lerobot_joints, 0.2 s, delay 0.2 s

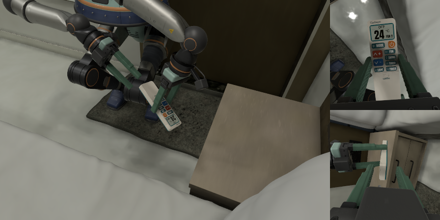R joints 61 1 -86 86 -127 33 -91, 395 257 207, 16 84 -52, 7 -53 -84, 46. L joints 95 -16 116 104 101 82 -21, 410 359 154, 17 -30 -94, 91 -32 27, 51. Torso joints 62. Camera 919 573 691, -65 -26 -71, -39 92 2
{"right_j1.pos": 61.3, "right_j2.pos": 0.8, "right_j3.pos": -86.0, "right_j4.pos": 85.9, "right_j5.pos": -126.6, "right_j6.pos": 32.5, "right_j7.pos": -90.6, "right_grip.pos": 58, "left_j1.pos": 95.5, "left_j2.pos": -15.9, "left_j3.pos": 115.7, "left_j4.pos": 103.9, "left_j5.pos": 101.4, "left_j6.pos": 82.3, "left_j7.pos": -21.0, "left_grip.pos": 64, "t1.pos": 62.1}

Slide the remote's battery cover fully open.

{"right_j1.pos": 60.1, "right_j2.pos": -2.4, "right_j3.pos": -86.6, "right_j4.pos": 82.0, "right_j5.pos": -128.3, "right_j6.pos": 31.2, "right_j7.pos": -90.8, "right_grip.pos": 58, "left_j1.pos": 95.4, "left_j2.pos": -15.8, "left_j3.pos": 115.6, "left_j4.pos": 103.8, "left_j5.pos": 101.4, "left_j6.pos": 82.4, "left_j7.pos": -20.9, "left_grip.pos": 52, "t1.pos": 62.1}
